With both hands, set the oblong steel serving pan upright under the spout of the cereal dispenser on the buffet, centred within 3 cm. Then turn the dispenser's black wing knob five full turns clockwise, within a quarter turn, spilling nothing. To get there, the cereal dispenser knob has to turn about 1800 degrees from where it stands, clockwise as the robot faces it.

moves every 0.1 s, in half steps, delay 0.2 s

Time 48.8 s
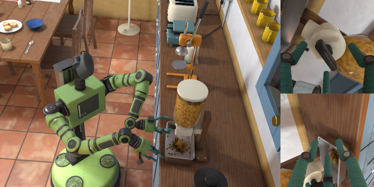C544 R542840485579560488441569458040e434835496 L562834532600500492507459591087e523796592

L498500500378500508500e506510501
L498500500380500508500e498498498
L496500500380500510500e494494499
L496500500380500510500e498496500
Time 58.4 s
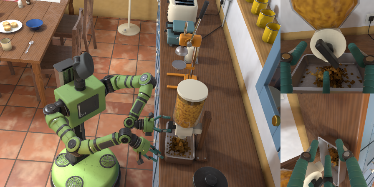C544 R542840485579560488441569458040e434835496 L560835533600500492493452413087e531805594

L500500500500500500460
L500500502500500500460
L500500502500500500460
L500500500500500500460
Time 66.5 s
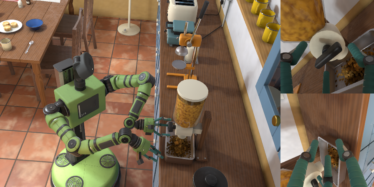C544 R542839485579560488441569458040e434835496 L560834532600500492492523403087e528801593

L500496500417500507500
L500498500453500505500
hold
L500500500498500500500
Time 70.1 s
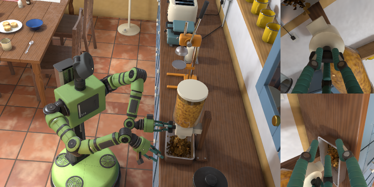C544 R542839485579560488441569458040e434835496 L561835533600500492508477597022e514789589

L500496498622500490500e498498502
L500496498622500490500e502500502
L500496498616500491500e500500500
L498496498606498492500e502502500
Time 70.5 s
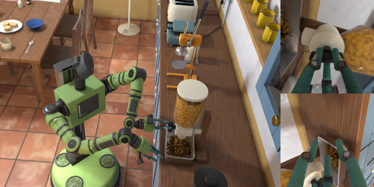C544 R542839485579560488441569458040e434835496 L561834533600500492505421561022e514788590

L498498498583498493500e502502500
L500498498549498496500
hold
hold
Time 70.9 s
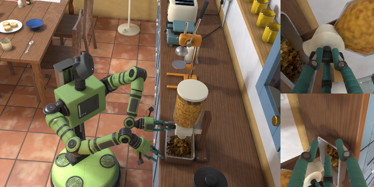C544 R542840485579560488441569458040e434835496 L561833533600500492500400502022e514789590

hold
hold
hold
L500500498500500500540
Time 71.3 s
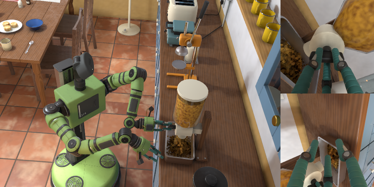C544 R542839485579560488441569458040e434835496 L561833533600500492500400500022e514789590

L500500498500500500540
L500500498500500500540
L500502500500498500540
L500502502500498500528
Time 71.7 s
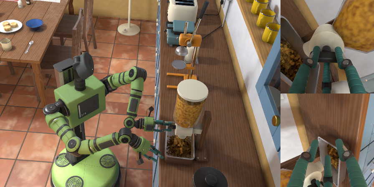C544 R542840485579560488441569458040e434835496 L561833533600500492500400500059e514789590

hold
hold
hold
L500500500492500501500
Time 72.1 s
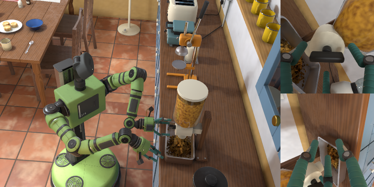C544 R542840485579560488441569458040e434835496 L561834533600500492500400500087e514789590

L500500498465500504500
L500502496433500506500
L500502496403500507500
L500502496388500509500
L500502496380500508500
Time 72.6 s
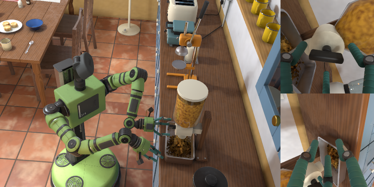C544 R542840485579560488441569458040e434835496 L560834532600500492502404527087e517791591

L500502498378500510500
L500502498378500508500
L500500500380500510500
L500500500380500508500e523526507
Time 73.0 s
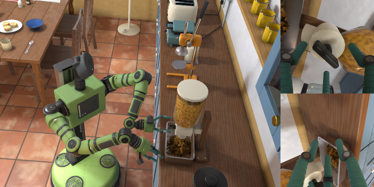C544 R542840485579560488441569458040e434835496 L560834532600500492507449586087e524798592

L500500500378500510500e510510503
L500500500378500508500e500500500
L498500500378500510500e500500500
L500500500380500510500e502502500
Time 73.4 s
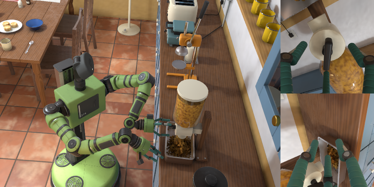C544 R542840485579560488441569458040e434835496 L561834532600500492507524597087e527801593

L500500500380500510500e502502500
L500500500380500510500e500500500
L500500500378500510500e500502500
L500500500378500510500e502502500
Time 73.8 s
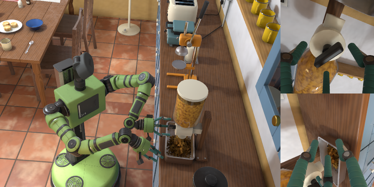C544 R542839485579560488441569458040e434835496 L561834532600500493504585553087e528801593

L500500500378500508500e500500500
L500500500378500508500e498496500
L500500500380500508500e496496500
L500498500380500510500e500498500
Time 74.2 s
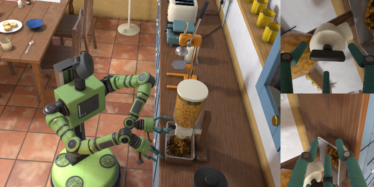C544 R542839485579560488441569458040e434835496 L561834532600500492499599488087e528801593

L500500500380500510500e502502500
L500500498378500510500e502502500
L500502498378500510500e500502498
L498502496378500510500e500502498
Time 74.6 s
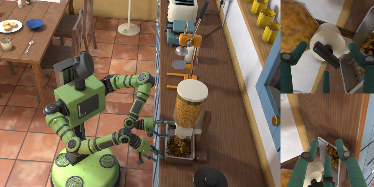C544 R542839485579560488441569458040e434835496 L560834532600500493494555417087e528801593

L498502496380500508500e502506498
L498504496390500508500
L500502496409500508500
L502502498443500506500
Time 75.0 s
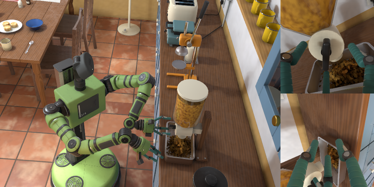C544 R542840485579560488441569458040e434835496 L560834531600500492493490401087e528802592

hold
hold
L498500500500500500460
L500500500500500500460
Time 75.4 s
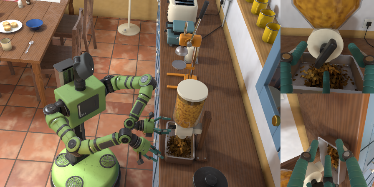C544 R542840485579560488441569458040e434835496 L561835531600500492494450414087e530806593

L500500500500500500460
L500500500500500500460
L500500500500500500460
L500500500500500500468
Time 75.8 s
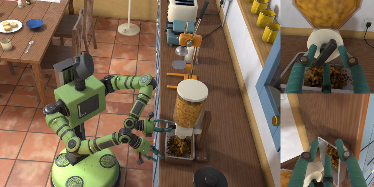C544 R542840485579560488441569458040e434835496 L560835531600500492494449414039e530806593

hold
hold
L500500500508500499500
L500502500537500496500e487482494
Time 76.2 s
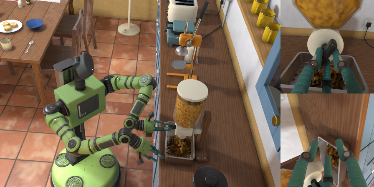C544 R542840485579560488441569458040e434835496 L560835531600500493494449414022e530806593

L500502502569500494500
L500504502598500491500
L500502504612500491500
L500502504620500490500
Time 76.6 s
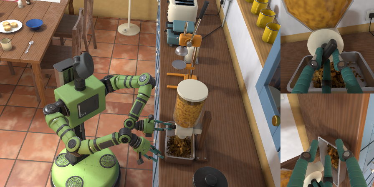C544 R542839485579560488441569458040e434835496 L560835531600500493493475404022e529803592

L500500504622500490500
L500500504622500490500e457460491
L500498504622500492500
L500496504622500492500
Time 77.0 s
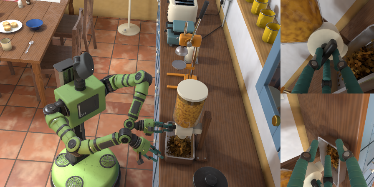C544 R542840485579560488441569458040e434835496 L561835532600500492494556418022e521795590

L500496504620500492500
L500494504620500492500e478480497
L500494502622500490500e494492503
L500494502622500490500e504498504
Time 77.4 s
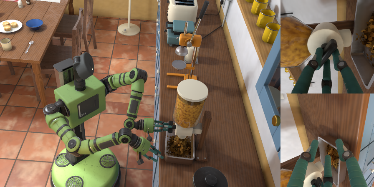C544 R542839485579560488441569458040e434835496 L561835533600500492499598480022e514789589

L500492500622500490500e502498504
L500492498622500490500e502498504
L498492498622500490500e494494501
L498492496622500490500e496496502
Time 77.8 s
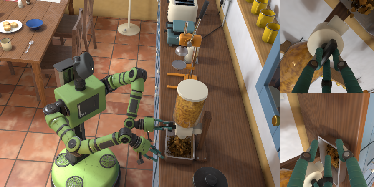C544 R542839485579560488441569458040e434835496 L561834533600500492504589546022e514789589

L498494496622500490500e500500502
L499494494620498490500e498500500
L499494494620498490500e500502498
L499496492622498490500e502502496
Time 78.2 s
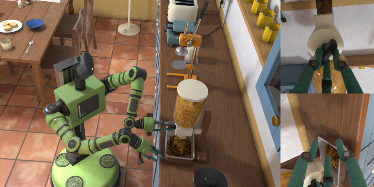C544 R542840485579560488441569458040e434835496 L561834533600500492508522597022e514789590

L499496492622498490500e498500496
L499498492622498490500e499502494
L499500492622498490500e495502493
L499500492622500490500e497504494
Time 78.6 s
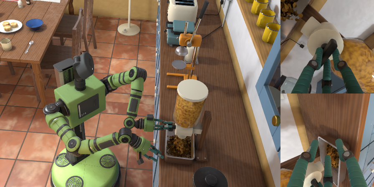C544 R542839485579560488441569458040e434835496 L561833532600500492507447585022e514788590

L499502492620500490500e503506494
L499502494610500490500e497502492
L499502494591500492500e497502494
L498502496557500494500
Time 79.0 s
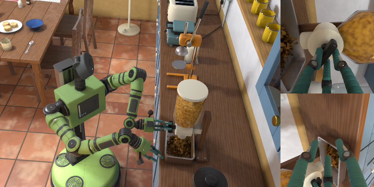C544 R542839485579560488441569458040e434835496 L560833531600500492503406534022e514789589

L498502496527500497500
hold
hold
hold
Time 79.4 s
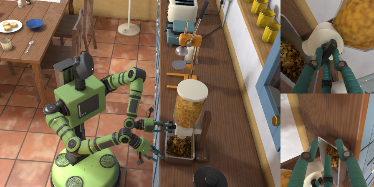C544 R542840485579560488441569458040e434835496 L560833531600500492500400500022e513789589

hold
L498500498500500500540
L498500498500500500540
L498500498500500500540
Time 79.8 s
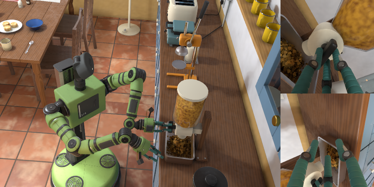C544 R542840485579560488441569458040e434835496 L560833531600500492500400500022e513789589

L500502500498500500540
L502502500498500500531
hold
hold
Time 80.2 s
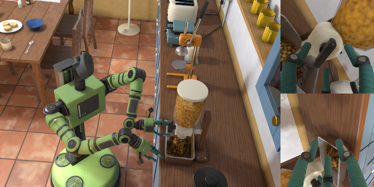C544 R542840485579560488441569458040e434835496 L560833531600500492500400500076e513789589

hold
hold
L500500502478500501500
L500502502445500504500
L500504504413500508500
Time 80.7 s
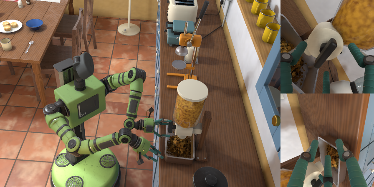C544 R542840485579560488441569458040e434835496 L560833531600500492500400501087e513789589

L502504504392500510500
L502502504384500511500
L502502504380500510500
L500502502380500510500e545540513
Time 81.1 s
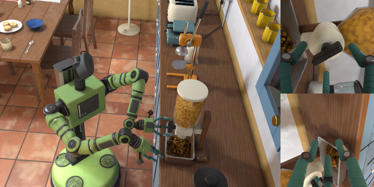C544 R542840485579560488441569458040e434835496 L560834531600500492504411545087e518792590

L500502502378500510500
L500500500378498510500e531534508
L502500500378498508500e516518504
L500498500380500508500e506508501
